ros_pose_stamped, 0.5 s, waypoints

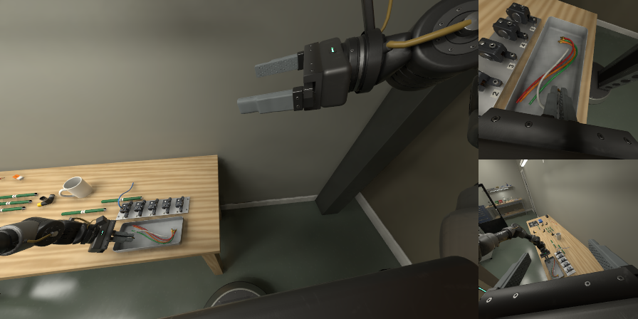R 388 -81 1526, 41 86 -29, 91 -41 7, 110. L 429 419 898, 2 -68 -73, -100 -3 0, 6. Base. Head -9 47. Camera 130 -12 1632, 68 -11 -73, -16 -99 0
right_pose: {position: {x: 0.3879, y: -0.0810, z: 1.5260}, orientation: {x: -0.663, y: -0.454, z: -0.515, w: 0.299}}
right_gripper: {position: 0.1100}
left_pose: {position: {x: 0.4288, y: 0.4186, z: 0.8977}, orientation: {x: 0.669, y: -0.646, z: 0.264, w: 0.256}}
left_gripper: {position: 0.0061}
base: {forward: 0.0000, left: 0.0000, turn_left: 0.000}
head: {pan: -0.160, tilt: 0.814}

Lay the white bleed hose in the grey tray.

right_pose: {position: {x: 0.3876, y: -0.0814, z: 1.5260}, orientation: {x: -0.663, y: -0.454, z: -0.515, w: 0.299}}
left_pose: {position: {x: 0.4287, y: 0.4180, z: 0.8865}, orientation: {x: 0.670, y: -0.646, z: 0.264, w: 0.253}}
left_gripper: {position: 0.0000}
base: {forward: 0.0002, left: 0.0000, turn_left: 0.000}
